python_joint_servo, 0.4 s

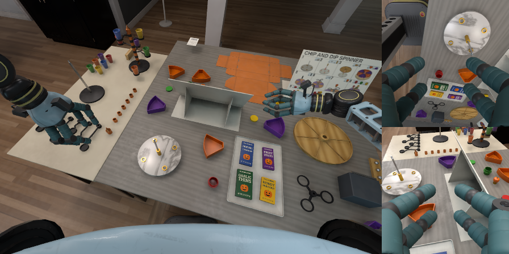R joints 33 65 -46 76 142 -58 -2, 540 -298 340, 38 83 -40, 91 -42 0, 21, tips 19 -18 131, 19 18 131, -19 18 131, -19 -18 131. L joints 81 90 -77 125 105 -85 -145, 363 302 418, -1 -26 -96, 100 0 -1, 46, tips 19 31 131, 19 -31 131, -19 -31 131, -19 31 132. Torso joints 893. Base. Head 0 57. Camera 123 0 809, 54 0 -84, 0 -100 0
right.servo_j([0.580, 1.143, -0.797, 1.332, 2.486, -1.013, -0.031])
right.gripper.move(0.021)
right.move_thumb(0.019, -0.018, 0.131)
right.move_index(0.019, 0.018, 0.131)
right.move_middle(-0.019, 0.018, 0.131)
right.move_ring(-0.019, -0.018, 0.131)
left.servo_j([1.418, 1.574, -1.347, 2.183, 1.835, -1.483, -2.539])
left.gripper.move(0.046)
left.move_thumb(0.019, 0.031, 0.131)
left.move_index(0.019, -0.031, 0.131)
left.move_middle(-0.019, -0.031, 0.131)
left.move_ring(-0.019, 0.031, 0.132)
torso.move(0.893)
base.move(0.000, 0.000, 0.000)
head.move(-0.001, 0.994)

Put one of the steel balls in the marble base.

right.servo_j([0.587, 1.129, -0.798, 1.302, 2.485, -1.032, -0.041])
right.move_index(0.019, 0.019, 0.130)
right.move_middle(-0.019, 0.019, 0.130)
right.move_ring(-0.019, -0.019, 0.130)
left.servo_j([1.420, 1.555, -1.346, 2.180, 1.830, -1.487, -2.522])
left.move_thumb(0.019, 0.032, 0.131)
left.move_middle(-0.019, -0.032, 0.131)
base.move(0.006, -0.014, -0.025)
head.move(-0.003, 0.994)
